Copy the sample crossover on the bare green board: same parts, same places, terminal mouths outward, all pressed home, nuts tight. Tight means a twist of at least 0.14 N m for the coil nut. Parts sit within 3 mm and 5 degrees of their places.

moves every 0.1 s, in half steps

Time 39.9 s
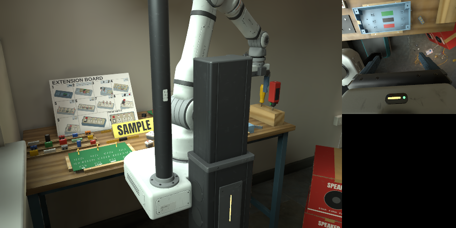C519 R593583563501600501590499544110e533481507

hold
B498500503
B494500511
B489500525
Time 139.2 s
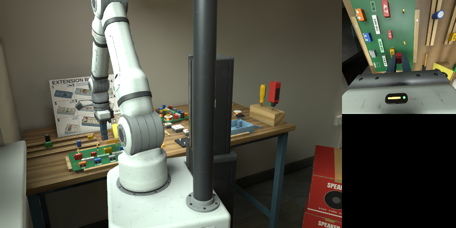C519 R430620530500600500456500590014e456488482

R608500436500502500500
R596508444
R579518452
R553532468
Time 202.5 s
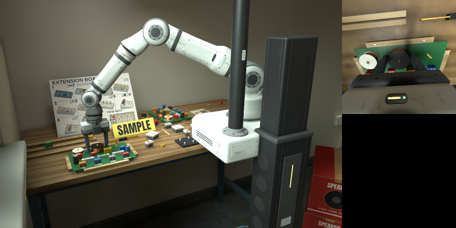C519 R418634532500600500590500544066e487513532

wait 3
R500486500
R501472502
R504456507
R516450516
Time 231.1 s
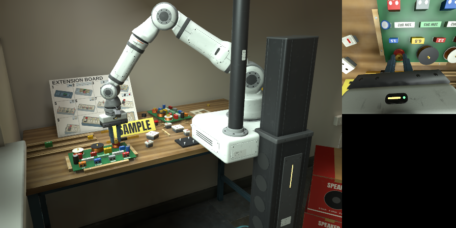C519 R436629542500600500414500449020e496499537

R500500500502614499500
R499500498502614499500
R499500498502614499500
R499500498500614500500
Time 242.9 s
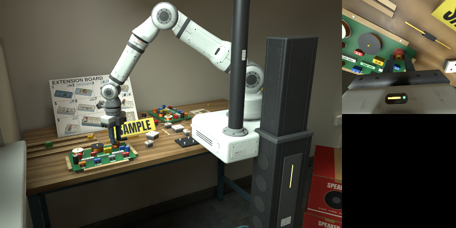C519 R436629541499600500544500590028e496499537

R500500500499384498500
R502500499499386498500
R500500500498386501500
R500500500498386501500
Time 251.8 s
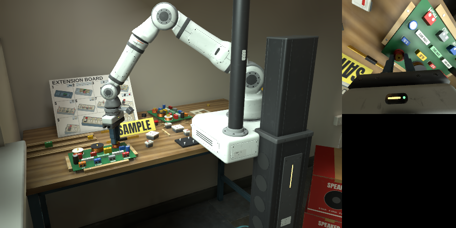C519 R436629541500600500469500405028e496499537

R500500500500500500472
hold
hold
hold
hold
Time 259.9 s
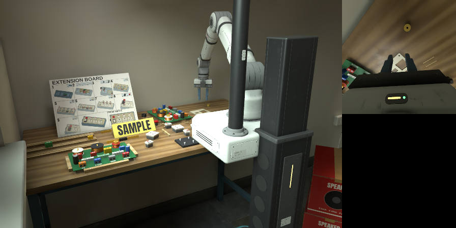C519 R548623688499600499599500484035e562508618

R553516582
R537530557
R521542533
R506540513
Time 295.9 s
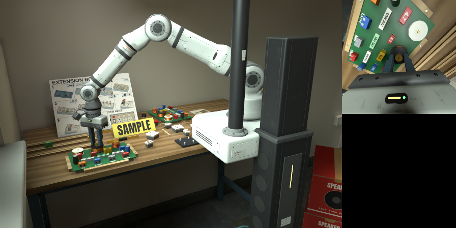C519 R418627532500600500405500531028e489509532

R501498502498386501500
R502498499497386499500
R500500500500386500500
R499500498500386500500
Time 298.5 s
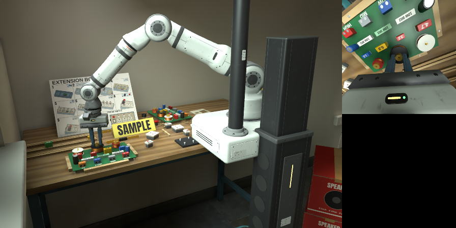C519 R418627532500600500400500502020e489509532

R499498498500606500500
R499498498500606500500
R499498498500606500500
R499498498501608502500
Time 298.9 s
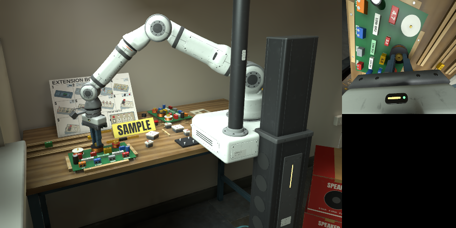C519 R418627532500600500423500563020e489509532

R499498498503608501500
R499498498502606499500
R500498500500606500500
R500498500501606502500
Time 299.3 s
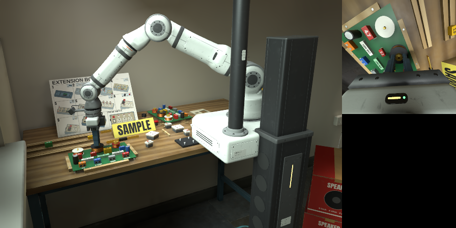C519 R418627532500600500498500600020e489509532

R500498500501606502500
R500498500502606499500
R500498500502606499500
R500498500502604499500
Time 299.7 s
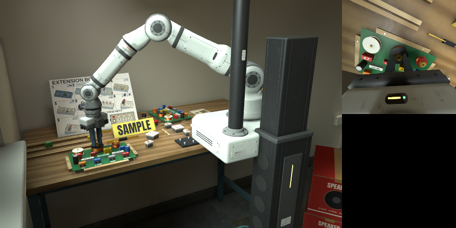C519 R418627532500600500568500574020e489509532

R500498500500598500500
R500498500500588500500
R500498500502576499500
R500498500503562501500
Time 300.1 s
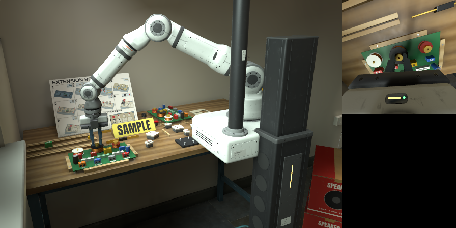C519 R418627532500600500598500522020e489509532

R500498500500538500500
R500498500500514500500
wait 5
R500496500
hold
hold
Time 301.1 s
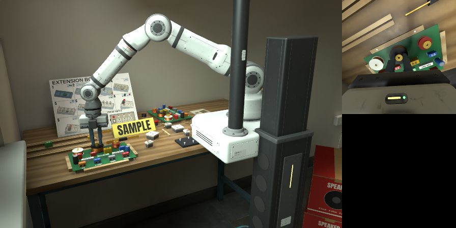C519 R418627532500600500599500511020e489509532

R500496500500546500500
R500496500500586500500
R500496500500570500500
hold
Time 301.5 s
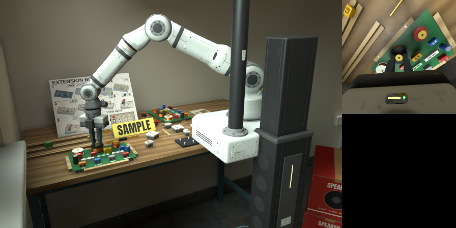C519 R418627532500600500596500472020e489509532

R500498500
hold
R500498500500506500500
R500498500502534499500
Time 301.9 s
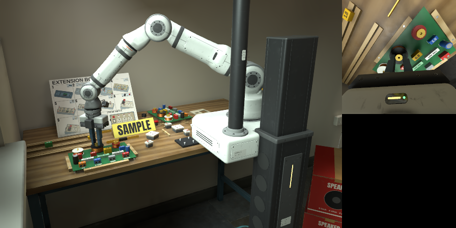C519 R418627532500600500594500467020e489509532

R500498500503558501500
R500498500501546502500
R500498500500520500500
hold
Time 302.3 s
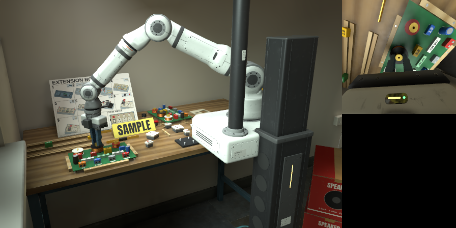C519 R418627532500600500583500444020e489509532

R500498500500502500500
hold
hold
R500498500500500500510
hold
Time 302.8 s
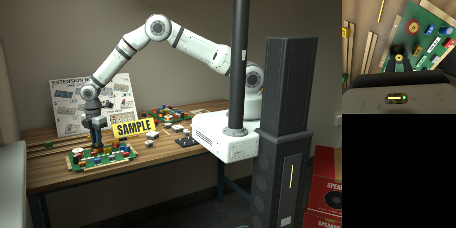C519 R418627532500600500583500444024e489509532

hold
hold
R503498501
R508490506
R516480516
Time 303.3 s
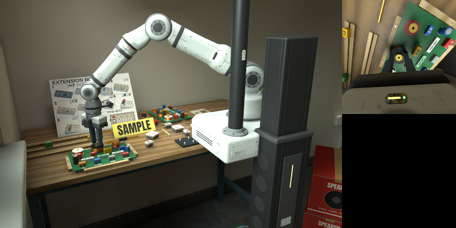C519 R418626533500600500582500443030e490508532

R539480536
R563486560
R585492582
R597496593500500500505
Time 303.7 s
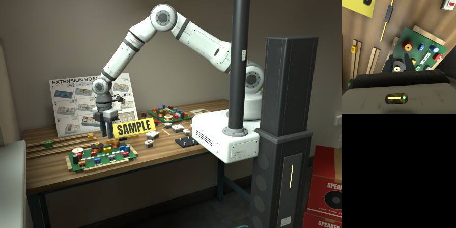C519 R430623544500600500582500443030e496499539

R603498599
R605498599
R605500599
R605500599
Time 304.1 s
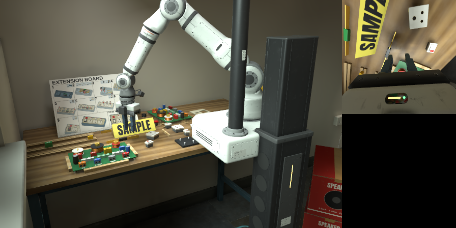C519 R452623565499600500582501443035e506490550

R604500601
R604498601
R603500599
R603500599499500498500
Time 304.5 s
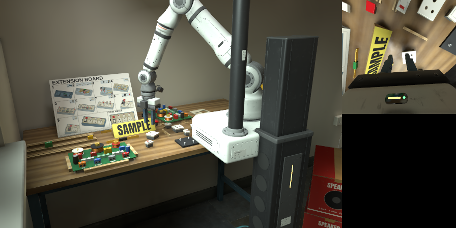C519 R474623585499600500582501443035e516484563

R604500601
R604500601
R604500601
R604498601
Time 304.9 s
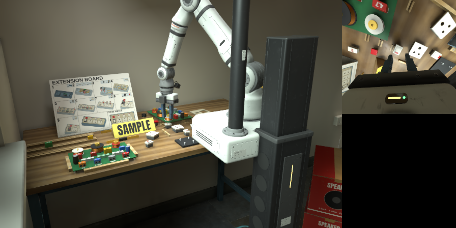C519 R495623606500600500582500443035e528482577

R602498602500498500500
R604500601
R604500601
R602500604
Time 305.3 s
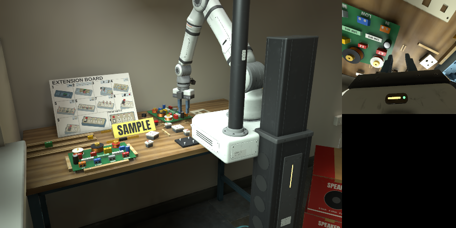C519 R515623624499600499583500444035e541483589

R602500604
R602500604
R604500603
R604500603
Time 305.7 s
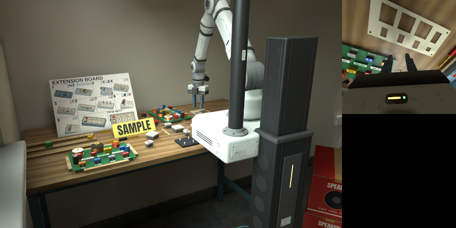C519 R539623648500600499583500444035e555486599

R604500603
R602500604
R602500604
R604500603
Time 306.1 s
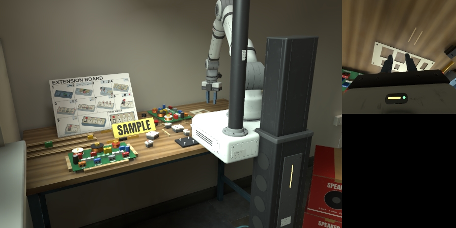C519 R561623669500600500583500444035e568494609

R604500603
R604502601
R600502598
R597502595
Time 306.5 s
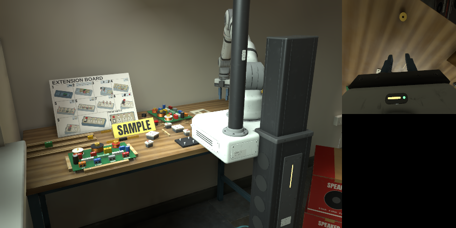C519 R580623687500600499583500444035e580505618

R585508584
R568520569
R543536543
R522544522
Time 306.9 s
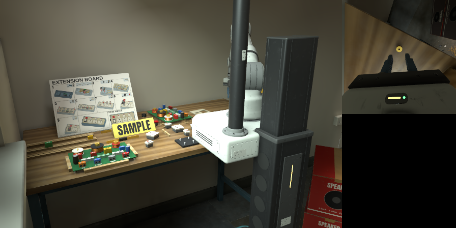C519 R597627703500600499583500444035e588520625

R507538508
R501524504
R500512500
hold
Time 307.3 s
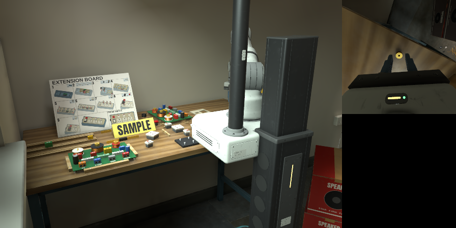C519 R598633705500600500583500444035e588525626

R499502498501498502500
hold
R500500500500500500500
hold
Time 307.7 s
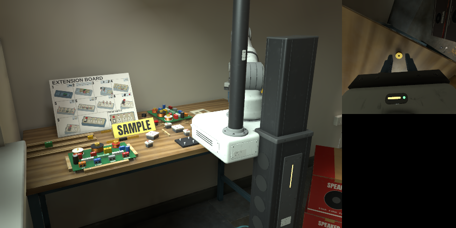C519 R598633704500600500583500445035e589525626

hold
hold
R500508500
R500516500
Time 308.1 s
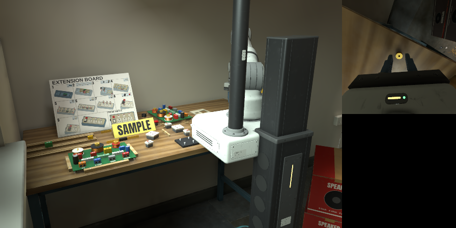C519 R598634704500600500583500445035e588525626

R499520498
R500516500
hold
hold
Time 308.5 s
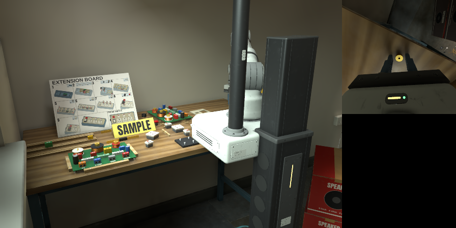C519 R598637704500600500583500445035e589528627

hold
R499500498500500500465
hold
hold
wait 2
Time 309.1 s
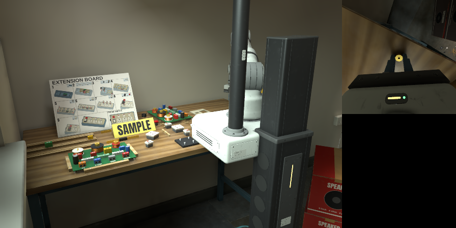C519 R598637704500600500583500445021e588527627

hold
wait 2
R500486500
R500470500
R500446500
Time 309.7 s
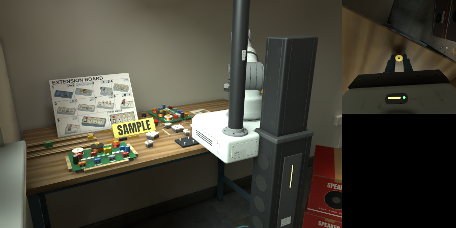C519 R598634704500600500583500445020e588526627

R499434496500498500500
R484436484500490500500
R464452467498480501500
R438470442498470501500
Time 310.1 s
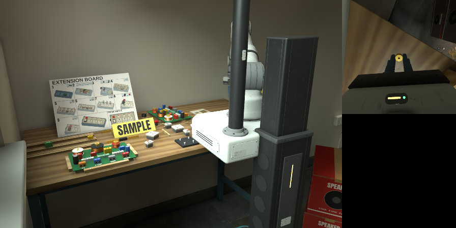C519 R595622701500600500587500451020e586515622

R416486422500462500500
R401494408500458500500
R398498402498456501500
R398500402498456501500
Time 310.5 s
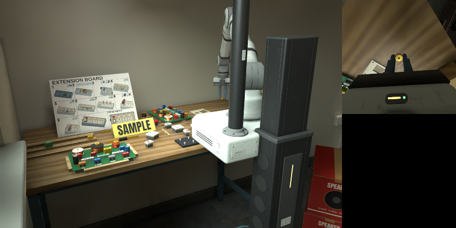C519 R575621684500600500598500478020e576500614

R398500402498456501500
R396498403498456501500
R396498405499456503500
R396498405499456503500
